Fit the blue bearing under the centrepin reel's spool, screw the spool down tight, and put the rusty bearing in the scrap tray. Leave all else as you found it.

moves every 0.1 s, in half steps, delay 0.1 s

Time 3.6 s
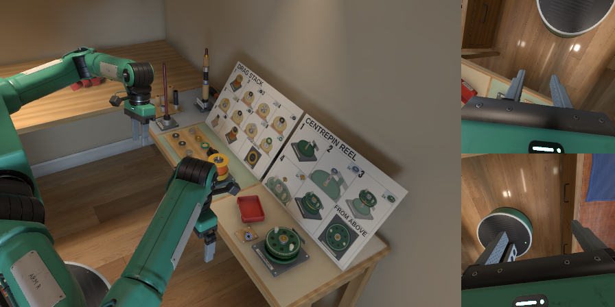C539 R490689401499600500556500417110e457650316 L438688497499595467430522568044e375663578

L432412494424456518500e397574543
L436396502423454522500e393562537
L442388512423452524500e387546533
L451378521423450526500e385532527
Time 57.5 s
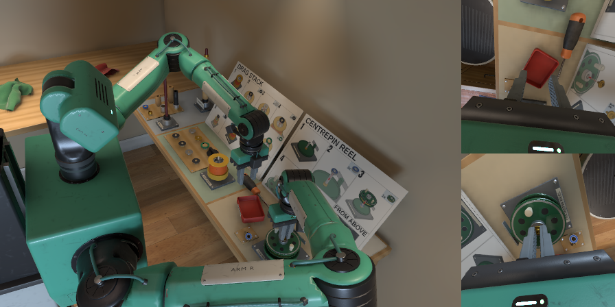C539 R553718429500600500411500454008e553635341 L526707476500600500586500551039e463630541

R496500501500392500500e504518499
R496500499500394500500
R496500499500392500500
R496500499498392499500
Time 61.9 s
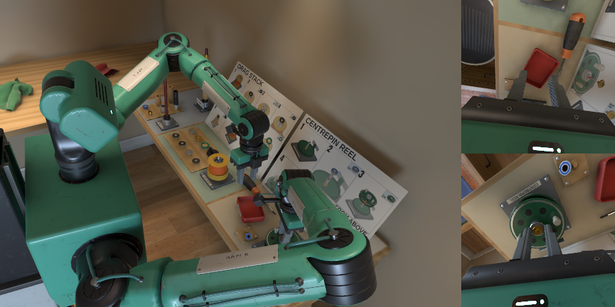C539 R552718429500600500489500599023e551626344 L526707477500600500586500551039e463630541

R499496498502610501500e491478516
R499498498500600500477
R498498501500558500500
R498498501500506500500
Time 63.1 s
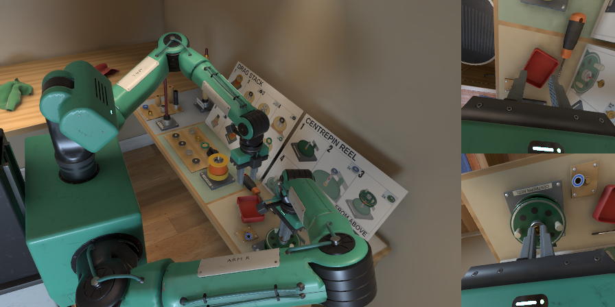C539 R552718429500600500434500575008e552629343 L526707476500600500586500551039e463630541

R496500501500384500500
R496500501500384500500e507524498
R496500501500384500500
R496500501500386500500
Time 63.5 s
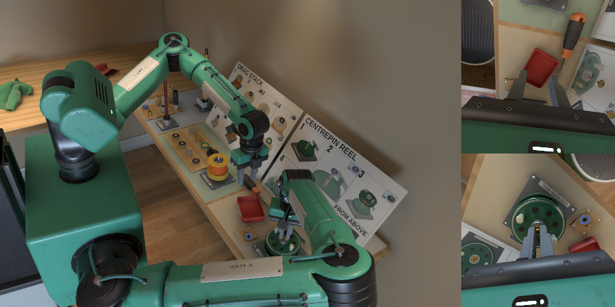C539 R553718429500600500400500503008e553633341 L526707476500600500586500551039e463630541

R496500501500384500500e505520497
R496500501500386500500
R496500501500386500500
R496500501500386500500e504518499
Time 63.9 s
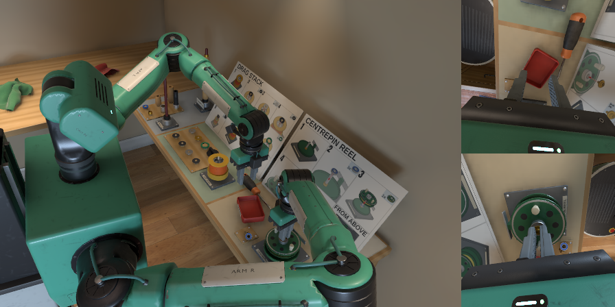C539 R553718429500600500430500428008e554637340 L526707476500600500586500551039e463630541

R496500501500386500500
R496500501500386500500
R496500501500384500500e504516501
R496500501500386500500
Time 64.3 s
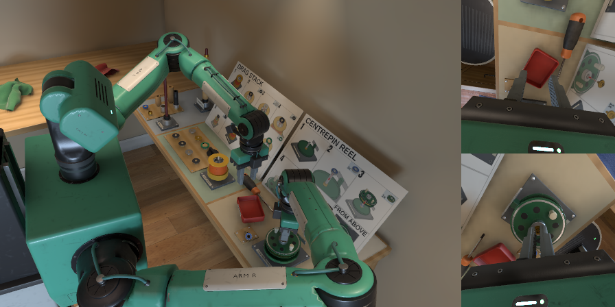C539 R553718429500600500495500400008e554639340 L526707476500600500586500551039e463630541

R496500501498386499500
R496500501500384500500
R496500501500384500500e502512499
R496498501500392500500
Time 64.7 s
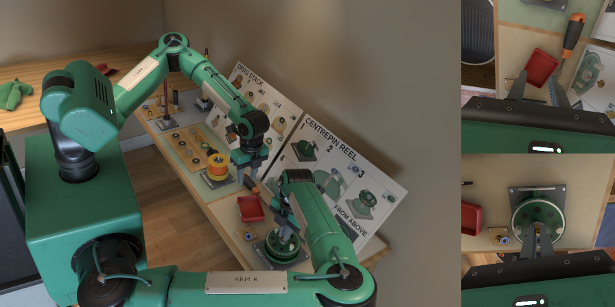C539 R553718429500600500577500436008e555643339 L526707476500600500586500551039e463630541

R496496501500416500500
R496496499500446500500
R496496499500474500500
hold
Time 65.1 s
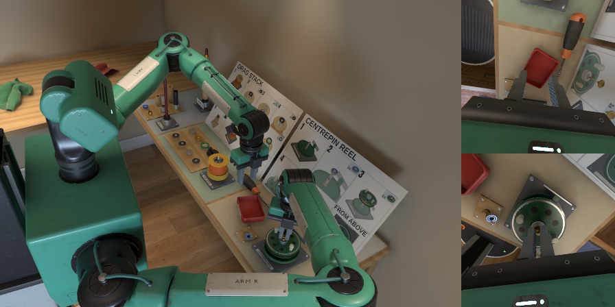C539 R553718429500600500597500475008e555644339 L526707476500600500586500551039e463630541

R496496501500498500500
hold
hold
hold
R496490499
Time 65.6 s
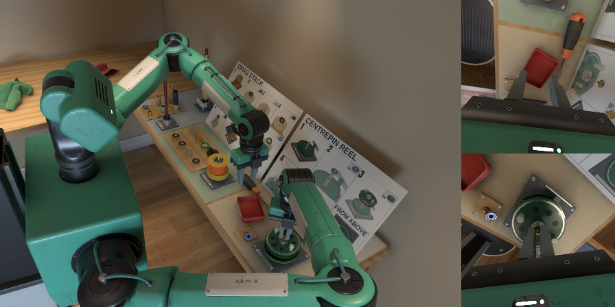C539 R553717429500600500597500476008e555644339 L526707476500600500586500551039e463630541

R496480499
R497464497501504502500
R502456494501510504500
R507464483501526511500e495488482
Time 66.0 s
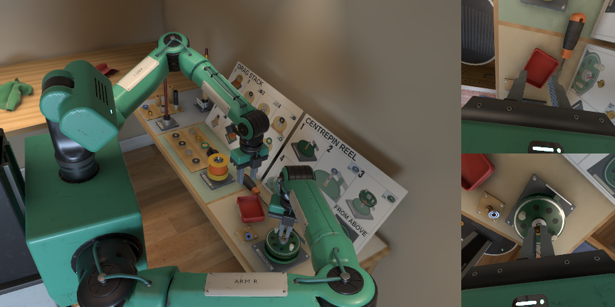C539 R552714429500600500597501475008e555642338 L526707477500600500586500551039e463630541

R513480471501542517500e495498469
R519494458501558525500e496514453
R525502453503568532500e494524444 L499498496
R526504449502576534500 L504500487
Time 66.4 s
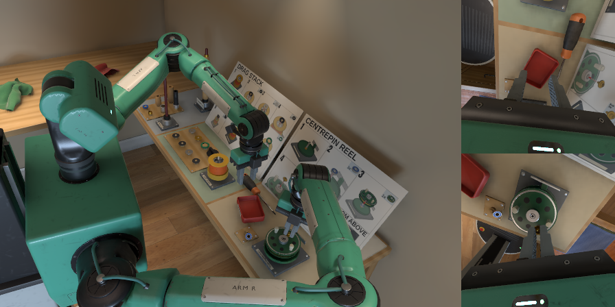C539 R555709424488599502586511450008e554641331 L526707477500600500586500551039e463630541

R528504450503576532500 L512500474
R527502452503576532500 L525500451
R527504452502576534500e482524436 L536500430
R529504452504576535500e478522435 L543502413
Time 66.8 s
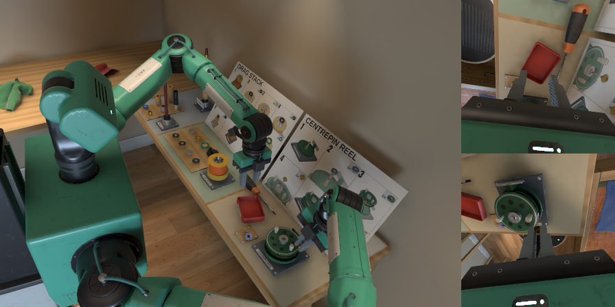C539 R561710413468593518535530411008e550648313 L530708469500600500586500551039e471630535

R531506453505574533500e476522436 L547502408
R526518462503574532500 L550502406
R521534473503572532500 L550500406e566508420
R512556487501566530500 L548502406e562506414
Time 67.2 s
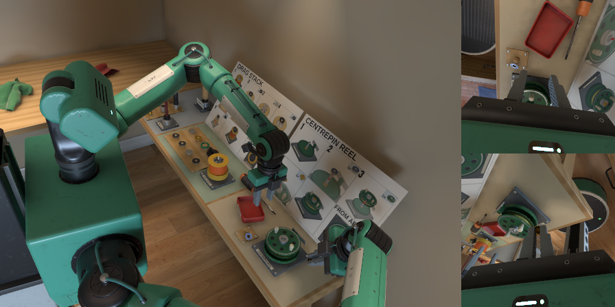C539 R568713404462584540477533408008e545653300 L541708450499600501586500551039e486631519

R505568497501558525500 L547502410e555510416
R499558504501544517500 L541508422e546516426
R499538504501528511500 L531514440499500498500
R499516504501512504500 L517520464
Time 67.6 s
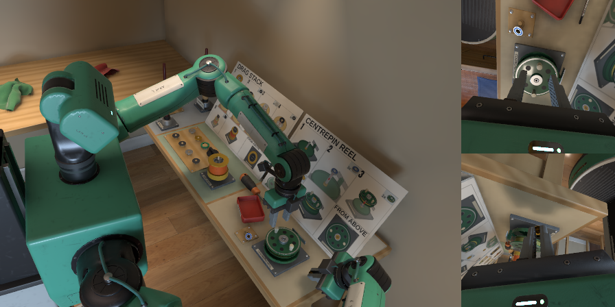C539 R569725403466578553442527423008e543658297 L549709434499600501586500551039e494632506

L507520485
R498498501500500500500 L501514498
hold
hold
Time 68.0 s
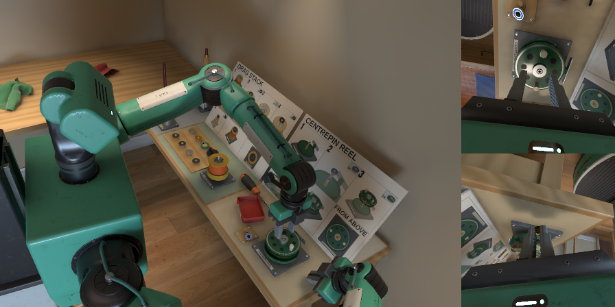C539 R569727404467577555437526427008e543659296 L552714429500600500586500551039e497635502

hold
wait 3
R497496503 L497498503
R496496505
L497498503
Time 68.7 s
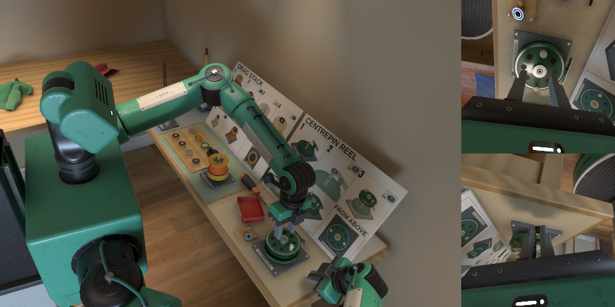C539 R569727403467576555437526427008e543659296 L552714429500600500586500551039e497635502

hold
hold
hold
L500504500
L502512501
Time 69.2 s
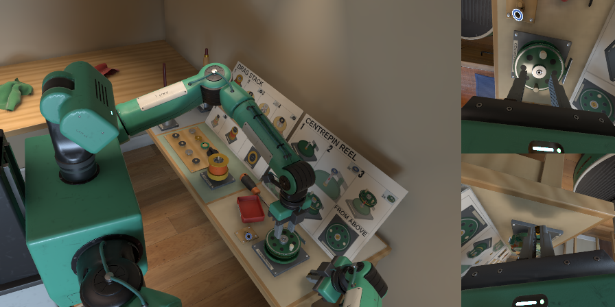C539 R569727404467577555437526427008e543659296 L552714429500600500586500551039e497635502

L502526501
L499532502
L498528501
L498518501
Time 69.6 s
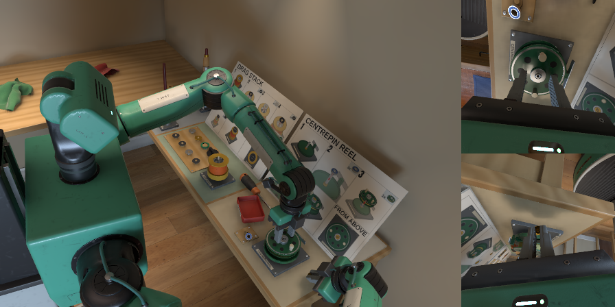C539 R569727404467577555437526427008e543659296 L553720429500600500586500551039e498639502

L498508499
hold
hold
L498498501500500500462
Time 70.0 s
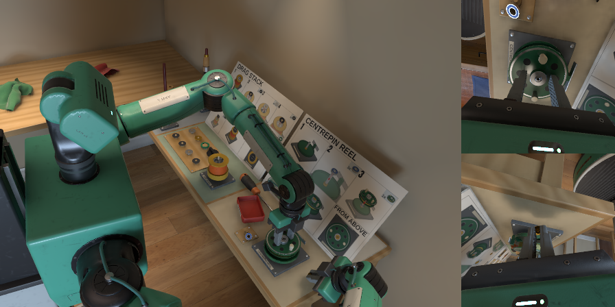C539 R569727404467576555437526427008e543659296 L553721429500600500586500551039e499640501

hold
hold
hold
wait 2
L498484501e499488496
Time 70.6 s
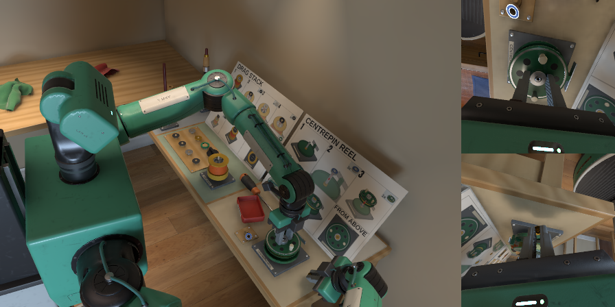C539 R569727404467577555437526427008e543659296 L553721429500600500586500551028e499640501

L498468501
L498452501
L495446503
L486450512
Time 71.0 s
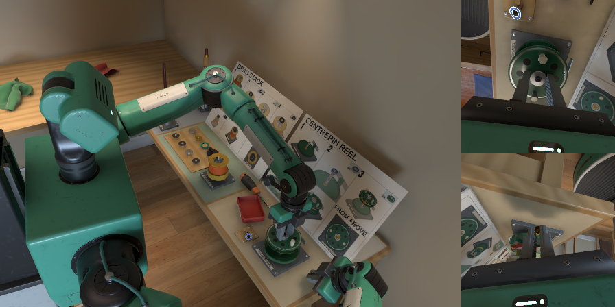C539 R569727404467576555437526427008e543659296 L553713429500600500586500551028e497635502

L471462525
L450480545e468478549
L432490565e455480570
L418496577e446486582
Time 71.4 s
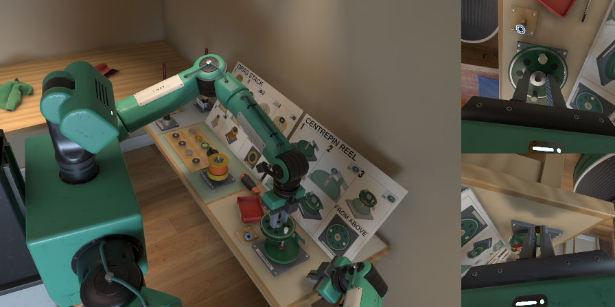C539 R569727404467576555437526427008e543659296 L546709436501600500586499551028e493631508

L413498580e439490584
L410500581e430492585
L413498580e427496580
L413498580e422500578
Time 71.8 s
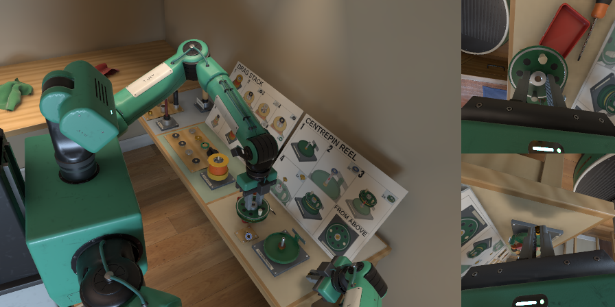C539 R569727404467576555437526427008e543659296 L526708454501600500586499551028e476628530

L413500580e416502575
L415506581e414508570
L423516575e418516563
L439546557e444530546
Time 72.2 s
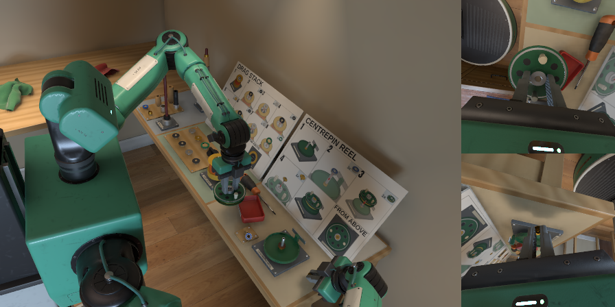C539 R569727404467576555437526427008e543659296 L509710470501600500586499551028e458629544

L460572536e477542528
L480586517e507548511
L494582506e521542500
L498560499
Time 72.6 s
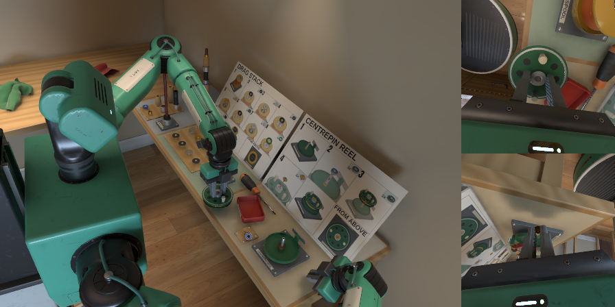C539 R569727404467577555437526427008e543659296 L504724475500600500586500551028e455635548

R496498499 L498534499
L498512499
L498504501500500500510
hold
